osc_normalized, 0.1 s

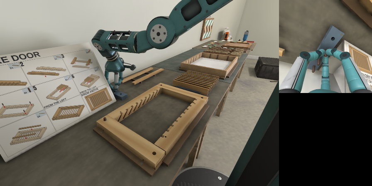R 573 -213 43, 10 7 -99, 51 85 11, 5, tips 0 -10 151, 9 5 152, -10 6 152. Base. Camera 337 394 357, 15 -86 -48, -99 -16 -2

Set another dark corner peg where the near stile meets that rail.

[-0.008, 0.000, 0.044, 0.000, 0.000, 0.000, 1.00, 0.000, 0.000, 0.000, 0.000, 0.000, 0.000, 0.000, 0.000, 0.000, 0.000, 0.000, 0.000]
